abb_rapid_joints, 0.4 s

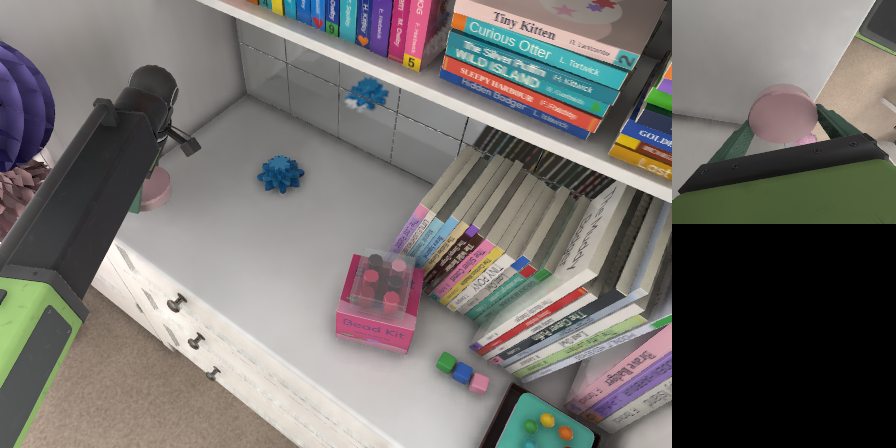R joints -28 250 21 -91 -93, 682 442 97, -18 31 -93, -86 -51 0, 101. Torso joints 591. Camera 371 -248 816, 50 35 -79, 58 -81 1
MoveAbsJ [-28.1,249.6,21.0,-90.9,-92.6], vmax, fine, tool0;
g_MoveTo 100.9;
Set_torso [590.7];

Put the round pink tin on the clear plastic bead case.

g_MoveTo 88.0;
Set_torso [638.6];
